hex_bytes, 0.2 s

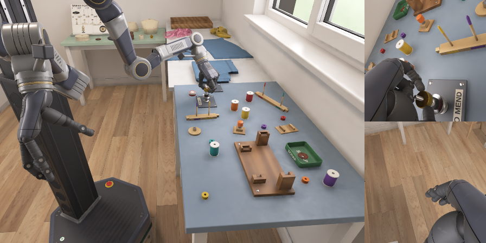R -239 336 373, 56 83 -3, -51 32 -80, 96, tips 15 -12 123, 21 106 124, 4 106 125, -13 107 122, -28 104 102. L 112 533 1015, 0 100 0, -63 0 78, 15, tips 18 -26 107, 18 -67 108, 6 -45 62, -10 -43 56, -22 -42 51. Base. Camera 591, -1 57 82, 100 1 0

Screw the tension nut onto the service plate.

8008008008008008000008008008008008008008008008008008008008008008007FC80F7FB7FD7FD2C9D7280080080080080080080080081B803810811800800800800800800
